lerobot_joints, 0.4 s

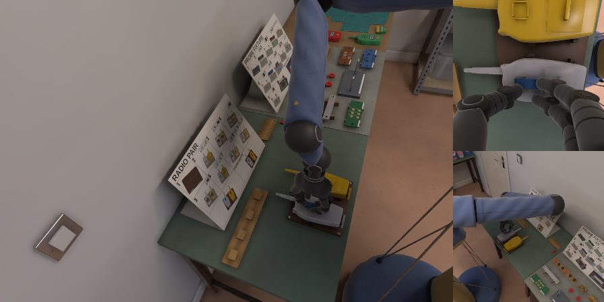R joints 77 31 -115 120 -68 -25 9, 506 -110 77, -1 -1 -100, -97 23 1, 17, tips 0 -21 176, 15 22 178, -15 16 177. Torso joints 895. Base. Camera 541 371 979, 26 -57 -78, -96 -24 -15
{"j1.pos": 77.1, "j2.pos": 31.4, "j3.pos": -114.9, "j4.pos": 120.0, "j5.pos": -68.1, "j6.pos": -24.7, "j7.pos": 9.5, "grip.pos": 11, "thumb_x.pos": 0.0, "thumb_y.pos": -20.7, "thumb_z.pos": 176.4, "index_x.pos": 15.2, "index_y.pos": 21.7, "index_z.pos": 178.2, "middle_x.pos": -15.2, "middle_y.pos": 16.5, "middle_z.pos": 177.2, "t1.pos": 895.0, "forward.pos": 0.0, "left.pos": 0.0, "turn_left.pos": 0.0}

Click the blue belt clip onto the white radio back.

{"j1.pos": 77.1, "j2.pos": 31.5, "j3.pos": -114.9, "j4.pos": 119.9, "j5.pos": -68.1, "j6.pos": -24.6, "j7.pos": 9.4, "grip.pos": 19, "thumb_x.pos": 0.0, "thumb_y.pos": -26.3, "thumb_z.pos": 176.7, "index_x.pos": 15.2, "index_y.pos": 24.2, "index_z.pos": 178.2, "middle_x.pos": -15.2, "middle_y.pos": 23.6, "middle_z.pos": 178.2, "t1.pos": 894.9, "forward.pos": 0.0, "left.pos": 0.0, "turn_left.pos": 0.0}
